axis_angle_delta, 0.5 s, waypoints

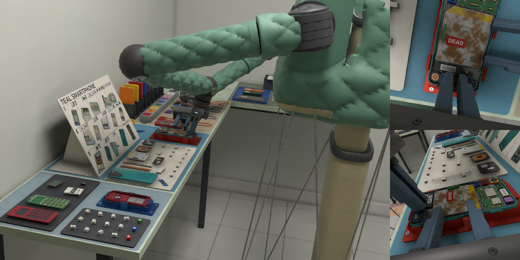R 567 -189 46, -1 95 -33, 100 1 0, 35. L 503 -145 46, 24 0 -97, 0 -100 0, 8. Base. Camera 93 1714 723, 20 -92 -33, -97 -23 7

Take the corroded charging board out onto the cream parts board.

right position: 0.0 -0.2 -0.5; rotation: -0.99 0.08 -0.14 0.9
left position: 0.1 0.0 1.1; gripper: 0.5
base: 0.0 0.0 0.0
